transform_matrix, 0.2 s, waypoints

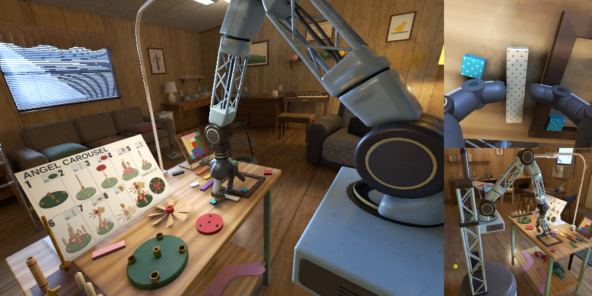R 571 -64 14, 1 -4 -100, 20 -98 5, 26, tips 0 -26 158, 30 124 157, 0 23 160, -30 124 157. Base. Camera 91 484 493, 62 -71 -35, -77 -64 -7
matrix: 0.980 0.199 0.014 0.571 0.199 -0.979 -0.043 -0.064 0.005 0.045 -0.999 0.014; gripper: 0.026; thumb: 0.000 -0.026 0.158; index: 0.030 0.124 0.157; middle: 0.000 0.023 0.160; ring: -0.030 0.124 0.157
base: 0.000 0.000 0.000

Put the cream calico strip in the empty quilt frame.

matrix: 0.979 0.205 0.015 0.571 0.205 -0.978 -0.043 -0.064 0.006 0.045 -0.999 0.012; gripper: 0.019; thumb: 0.000 -0.024 0.158; index: 0.030 0.124 0.158; middle: 0.000 0.018 0.160; ring: -0.030 0.124 0.158
